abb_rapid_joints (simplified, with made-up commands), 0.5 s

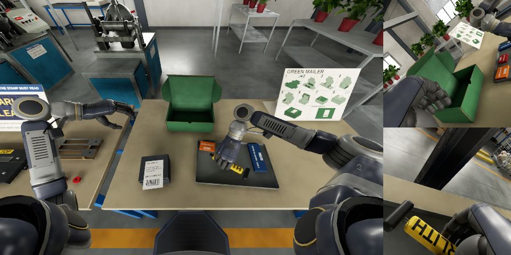R joints 46 75 -96 91 111 -94 -104, 354 -157 837, 0 0 -100, -88 48 0, 21, tips 16 28 124, 21 64 125, 4 64 125, -12 62 122, -28 61 109. L joints 64 47 -36 95 93 -97 -47, 462 271 992, 21 -37 -91, -45 78 -42, 49, tips 15 -15 125, 21 -79 125, 4 -79 125, -13 -79 121, -27 -82 109. Torso joints 520. Base. Head 0 50. Camera 111 0 1377, 64 0 -77, 0 -100 0
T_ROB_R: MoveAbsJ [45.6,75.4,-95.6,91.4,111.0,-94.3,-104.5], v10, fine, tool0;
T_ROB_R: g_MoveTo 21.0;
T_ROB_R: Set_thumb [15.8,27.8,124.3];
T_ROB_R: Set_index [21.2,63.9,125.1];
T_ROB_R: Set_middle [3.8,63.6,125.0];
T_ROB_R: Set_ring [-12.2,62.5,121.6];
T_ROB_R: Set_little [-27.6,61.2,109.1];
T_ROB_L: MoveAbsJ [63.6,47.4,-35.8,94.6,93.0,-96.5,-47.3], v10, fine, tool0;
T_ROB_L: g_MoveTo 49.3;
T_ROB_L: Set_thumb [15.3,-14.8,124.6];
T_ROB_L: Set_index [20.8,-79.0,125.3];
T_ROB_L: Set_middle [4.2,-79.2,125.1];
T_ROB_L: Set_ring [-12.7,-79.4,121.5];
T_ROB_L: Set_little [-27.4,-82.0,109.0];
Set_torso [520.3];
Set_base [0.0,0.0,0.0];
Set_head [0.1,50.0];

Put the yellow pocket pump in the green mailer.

T_ROB_R: MoveAbsJ [45.7,80.9,-87.7,89.9,117.8,-89.3,-85.4], v200, fine, tool0;
T_ROB_R: g_MoveTo 6.0;
T_ROB_R: Set_thumb [16.3,46.1,118.7];
T_ROB_R: Set_index [20.9,54.7,122.2];
T_ROB_R: Set_middle [3.8,59.6,123.1];
T_ROB_R: Set_ring [-12.6,58.9,120.2];
T_ROB_R: Set_little [-27.7,61.5,109.1];
T_ROB_L: MoveAbsJ [63.7,47.3,-35.9,94.6,92.9,-96.5,-47.4], v10, fine, tool0;
T_ROB_L: g_MoveTo 49.0;
T_ROB_L: Set_thumb [15.4,-14.6,124.6];
T_ROB_L: Set_index [20.7,-79.4,125.2];
T_ROB_L: Set_middle [4.2,-79.3,125.1];
T_ROB_L: Set_ring [-12.7,-79.6,121.5];
T_ROB_L: Set_little [-27.5,-82.1,109.0];
